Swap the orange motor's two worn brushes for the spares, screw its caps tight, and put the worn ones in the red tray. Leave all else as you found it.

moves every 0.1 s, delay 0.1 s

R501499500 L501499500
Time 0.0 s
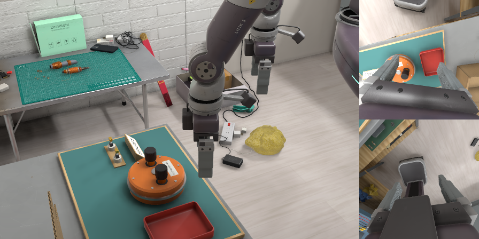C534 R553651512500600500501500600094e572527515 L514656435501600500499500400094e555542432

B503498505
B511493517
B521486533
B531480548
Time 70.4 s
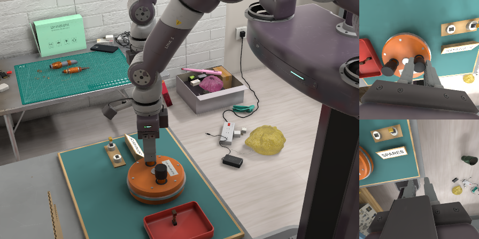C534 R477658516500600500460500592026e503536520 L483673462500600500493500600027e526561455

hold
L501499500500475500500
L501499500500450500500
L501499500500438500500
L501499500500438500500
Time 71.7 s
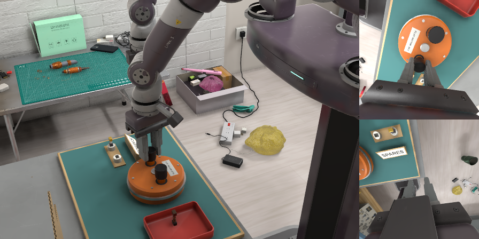C534 R477658516500600500460500592026e503536520 L483673462500600500435500424027e527561455

L501498500501438501500
L501498500501438500500
L501498500501439500500
L501498500501439501500
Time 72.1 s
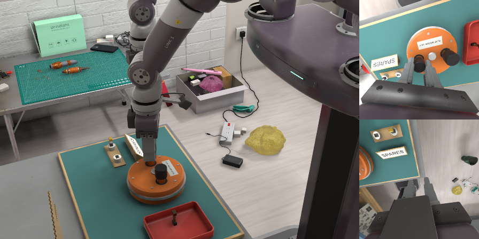C534 R477658516500600500460500592026e503536520 L483673462500600500520500402027e527561455

L501498500501438501500
L501497500501438501500
L501497500501438501500
L501497500501439501500
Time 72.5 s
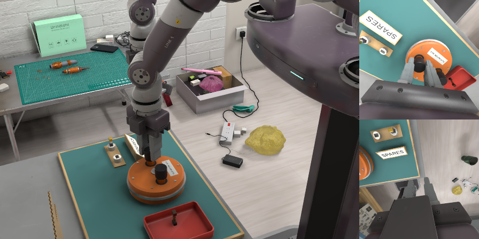C534 R476658516500600500460500592026e503536520 L483673462500600500589499455027e527561455

L501497500500439501500
L501497500500439501500
L501497500501439501500
L501497500500438501500
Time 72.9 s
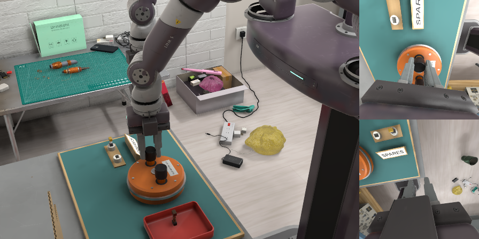C534 R477658516500600500460500592026e503536520 L483673462501600500591499541027e527561455

L501497500500437501500
L501497500500442501500
L501497500500463501500
L501497500500486501500
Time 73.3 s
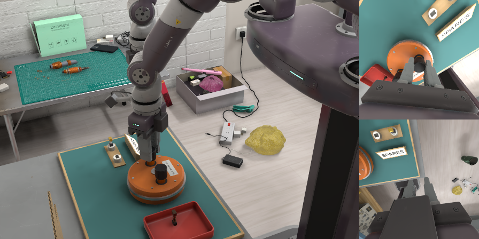C534 R477658516500600500460500592026e503536520 L483673462501600500538500593027e527561455

hold
hold
L501499500500500500500
hold
hold
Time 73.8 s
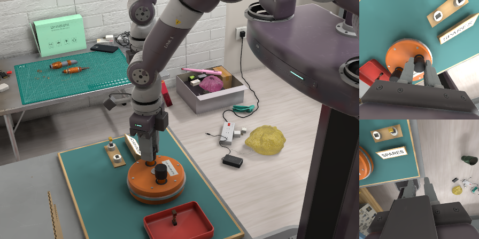C534 R477658516500600500460500592026e503536520 L483673462501600500535500594027e526561455

hold
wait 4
L501499500500500500510
L501499500500500500509
hold
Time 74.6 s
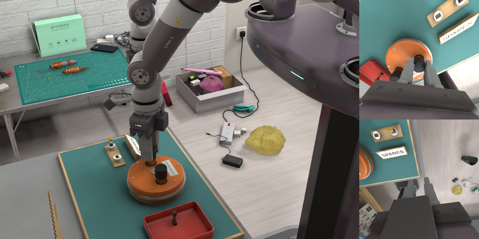C534 R477658516500600500460500592026e503536520 L482673462501600500535500594036e526561455

hold
L502500499500500500506
L502499499500515501500
L501497499500537501500
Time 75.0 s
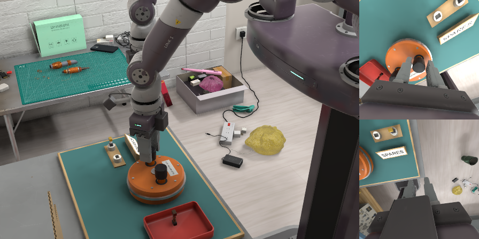C534 R477658516500600500460500592026e503536520 L483673462501600500543500590042e527561455

L501497500500552501500
L501498500500557500500
L501499500500557500500
L501499499500557500500
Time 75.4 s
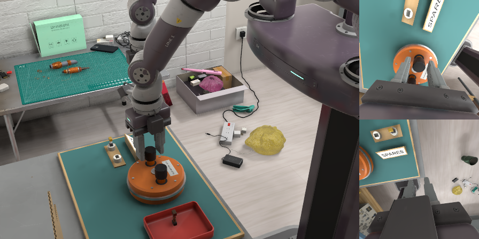C534 R477658516500600500460500592026e503536520 L482673462500600500594500534042e527561455

L501499499499558500500
L501499500499557500500
L501499500500557500500
L502499500500557500500
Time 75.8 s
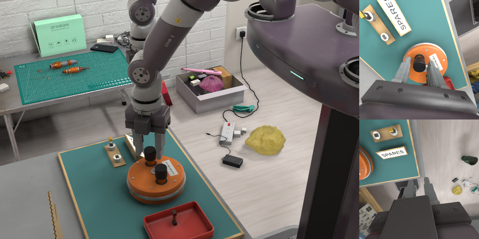C534 R477658516500600500460500592026e503536520 L482673462500600500588500453042e527561455

L502499499500557500500
L501499499500557500500
L501499499500557500500
L501499500499557500500
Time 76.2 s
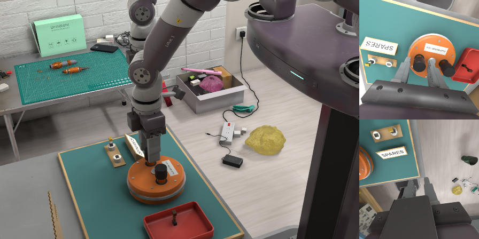C534 R477658516500600500460500592026e503536520 L482673462500600500524500403042e527561455

L502499500499558500500
L502500500500557500500
L501500499500556500500
L501499499500557500500
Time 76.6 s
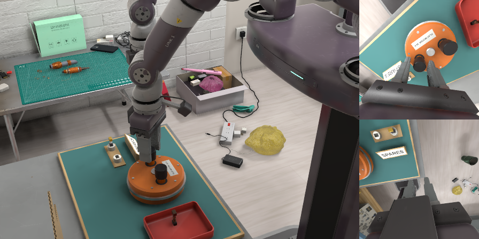C534 R477658516500600500460500592026e503536520 L483673462500600500444500417042e527561455

L501499500500558500500
L501499500499558500500
L501499500499557500500
L501499499500557500500
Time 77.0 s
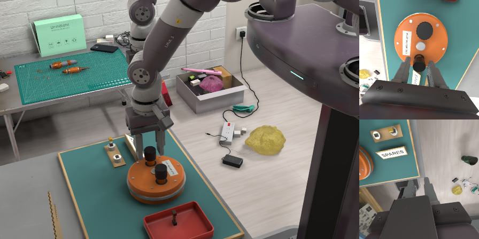C534 R477658516500600500460500592026e503536520 L483673462501600500401501486042e527561455

L501499499500557500500
L501499499500558501500
L501499500500557501500
L502499500500556500500
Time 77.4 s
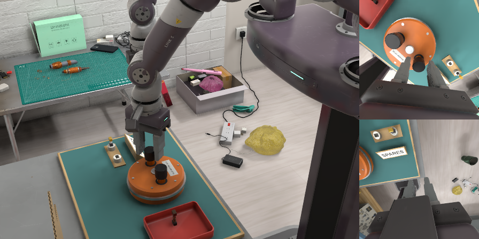C534 R477658516500600500460500592026e503536520 L482673462500600500423500564042e527561455

L502499500500557500500
L501499499500557500460
L501499499500542500460
L501499500500520500472
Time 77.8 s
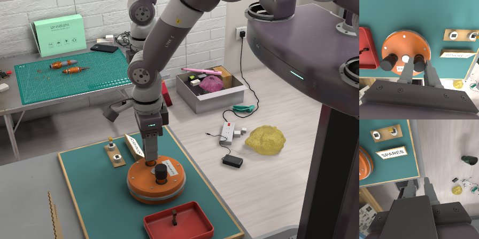C534 R477658516500600500460500592026e503536520 L483673462501600500489500599027e527561455

L501499500500505501500
hold
L501499500500484500500
L501499500500460500500
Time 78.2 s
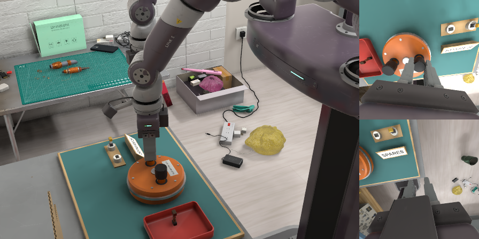C534 R477658516500600500460500592026e503536520 L483673462500600500485500599027e527561455

L501499500500444500500
L501499500500439500500
L501499500500439500500
L501499500500439500500
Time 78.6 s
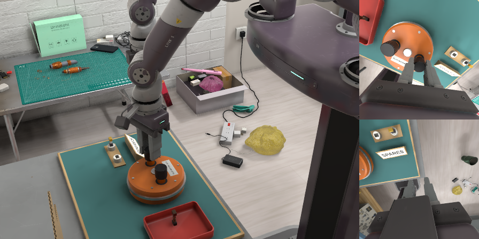C534 R477658516500600500460500592026e503536520 L483673462500600500416500554027e527561455

L501499500501439500500
L501498500501438501500
L501498500500439500500
L501498500501438500500
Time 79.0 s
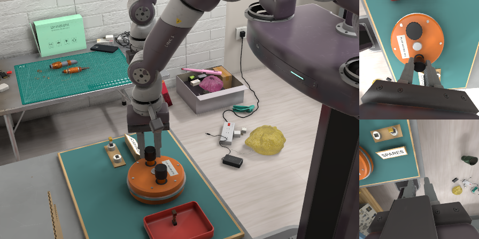C534 R476658516500600500460500592026e503536520 L483673462501600500405501468027e527561455

L501498500501438501500
L501498500500438500500
L501498500500439500500
L501498500501438501500
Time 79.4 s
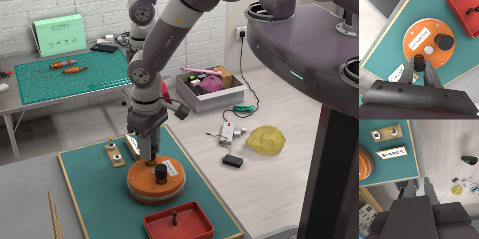C534 R477658516500600500460500592026e503536520 L482673462500600500466500406027e527561455

L501498500500438501500
L501498500500439500500
L501498500501439501500
L501498500500439501500
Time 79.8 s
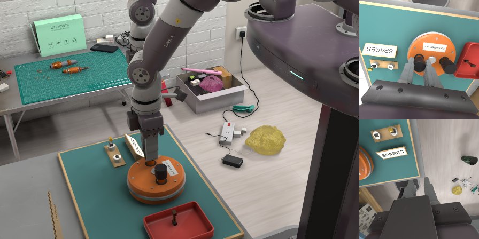C534 R477658516500600500460500592026e503536520 L483673462500600500552500415027e527561455

L501497500500438500500
L501497500501438501500
L501497500500438501500
L501497500500439501500
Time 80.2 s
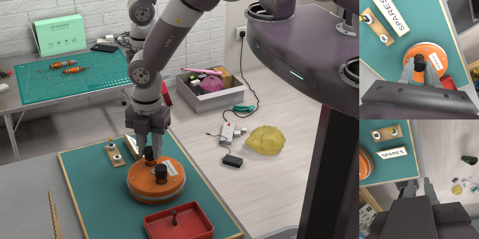C534 R477658516500600500460500592026e503536520 L483672462501600499599499489027e527561455

L501497500501439501500
L501497501500439501500
L501497501500438501500
L501497500501438501500
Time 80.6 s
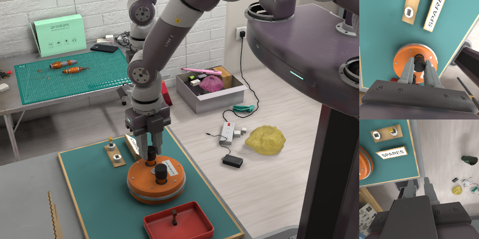C534 R477658515500600500460500592026e503536520 L483672462501600500571500570027e527561455

L501497500500453501500
L501497500500478501500
hold
hold
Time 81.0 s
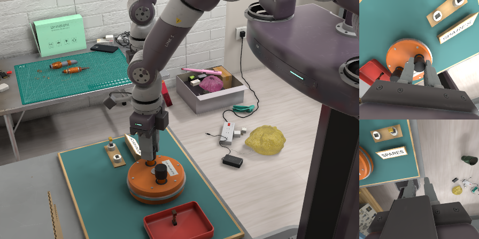C534 R477658516500600500460500592026e503536520 L483672462501600500536500593027e527560455

L501499500500500500500
hold
hold
hold
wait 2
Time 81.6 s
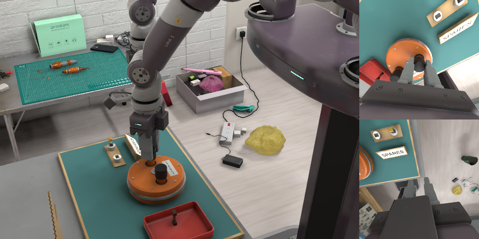C534 R477658516500600500460500592026e503536520 L483672462501600500536500593027e527561455

hold
hold
L501499500500500500510
L501499500500500500509
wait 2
L502499499500501500506
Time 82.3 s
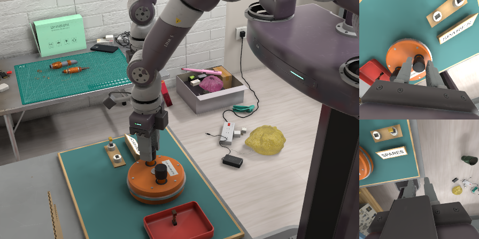C534 R477658516500600500460500592026e503536520 L483672462501600500536500593036e527561455

L501499499500518501500
L501498500500542501500
L501497500500557500500
L501498500500561500500
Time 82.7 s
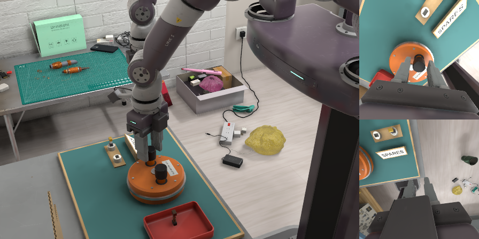C534 R477658516500600500460500592026e503536520 L483672462500600500577500564042e527560455

L501499499500561500500
L502500499500562500500
L501499499500561500500
L501499500500562500500
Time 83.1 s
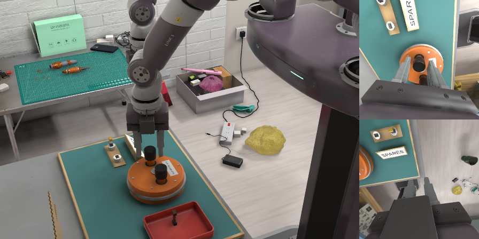C534 R477658516500600500460500592026e503536520 L483672462500600500598500480042e527560455

L501499500500562500500
L502500500500562500500
L502500499500562500500
L501499499500561500500
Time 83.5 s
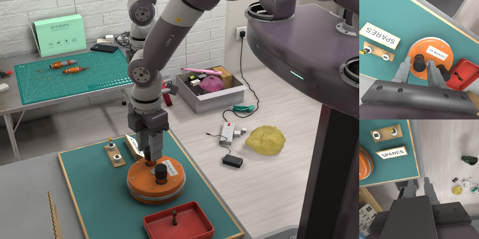C534 R477658516500600500460500592026e503536520 L483672462500600500545500411042e527560455

L501499499500562500500
L501499500500561501500
L501499500499561501500
L501499500499562500500
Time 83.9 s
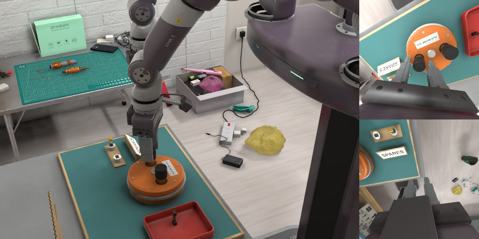C534 R477658516500600500460500592026e503536520 L482672462500600500459500409042e527560455

L502500500499562500500
L502500499500562500500
L501499499500562500500
L501499499500562500500
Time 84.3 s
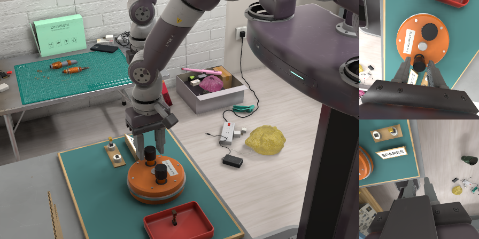C534 R477658516500600500460500592026e503536520 L483672462500600500403500476042e527560455

L501499500499561500500
L501499500499562500500
L501499500500561500500
L501499499500562500500
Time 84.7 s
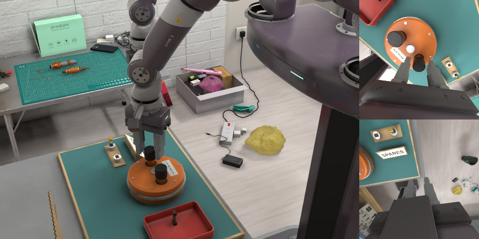C534 R477658516500600500460500592026e503536520 L483672462501600500421501561042e527561455

L501499499500561501500
L501499499500561500460
L502499500500543500460
L501500500500520500490
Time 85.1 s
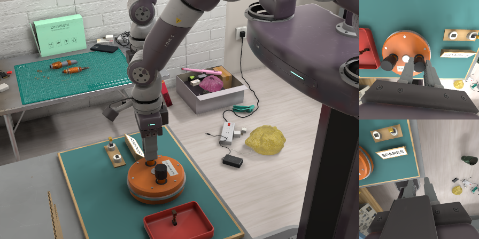C534 R477658516500600500460500592026e503536520 L483672462500600500489500599027e527561455

L501500500500505500490
L501500500500500500490
L501499500500481500500
L501499500500457501500
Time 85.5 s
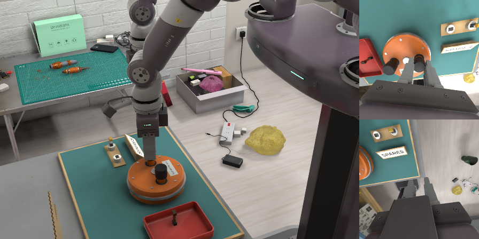C534 R477658516500600500460500592026e503536520 L483672462501600500484500599027e527561455

L501499500500442501500
L501499500501439500500
L501499500501439500500
L501499500500439500500
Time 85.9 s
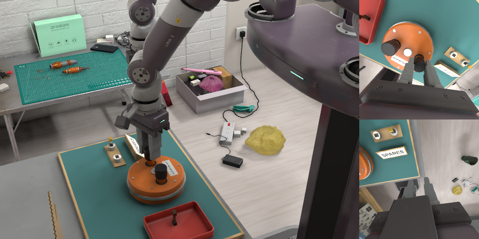C534 R477658516500600500460500592026e503536520 L483672462501600500415501552027e527561455

L501499500500438501500
L501499500501439501500
L501499500501438501500
L501498500500438501500
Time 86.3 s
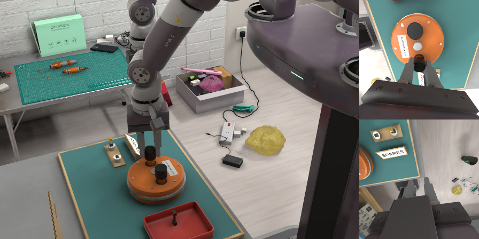C534 R477658516500600500460500592026e503536520 L483672462500600500406500465027e527560455

L501498500500439501500
L501498500501438501500
L501498500500439501500
L501498500500439501500
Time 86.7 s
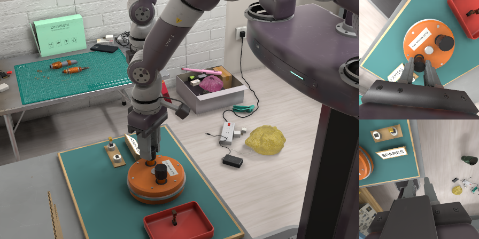C534 R477658516500600500460500592026e503536520 L483672462500600500469500405027e527560455

L501498500500439501500
L501498500500438501500
L501498500500438501500
L501498500500439501500
